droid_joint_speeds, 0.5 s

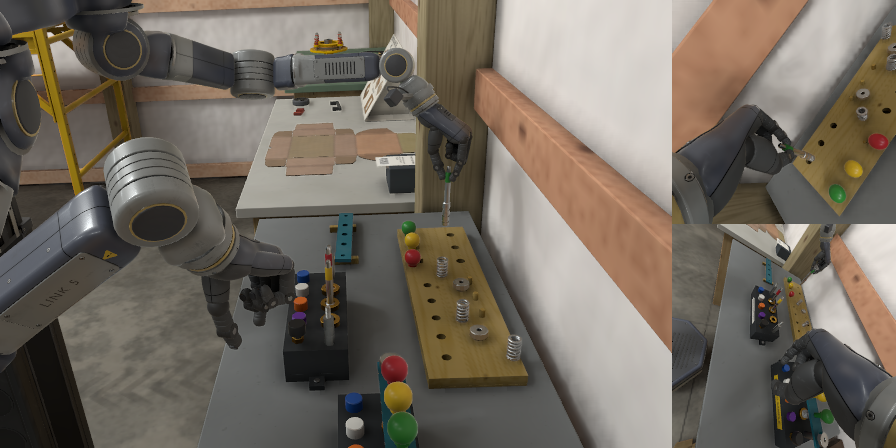R joints 85 48 -62 111 85 -101 -46, 363 -293 213, 0 0 -100, 47 88 0, 17, tips 15 24 124, 15 69 125, 7 43 74, -10 40 66, -21 39 59. L joints 39 72 -72 52 76 -57 -18, 682 279 164, 0 0 -100, -91 41 -1, 0, tips 15 -35 124, 18 -55 125, 6 -44 64, -10 -42 56, -22 -41 52. Torso joints 677. Base. Camera 482 -848 598, -2 90 -43, 100 1 -4

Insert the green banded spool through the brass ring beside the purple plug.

[0.00, 0.00, 0.00, 0.00, 0.00, 0.00, 0.00, 0.82, 0.000, 0.000, 0.000, 0.000, 0.000, 0.000, 0.000, 0.000, 0.000, 0.000, 0.000, 0.000, 0.000, 0.000, 0.000, 0.11, 0.01, -0.13, 0.75, -0.15, -0.13, 0.46, 1.00, 0.002, -0.001, 0.000, 0.000, 0.000, 0.000, 0.000, 0.000, 0.000, 0.000, 0.000, 0.000, 0.000, 0.000, 0.000, 0.001, 0.000, 0.000, 0.000]
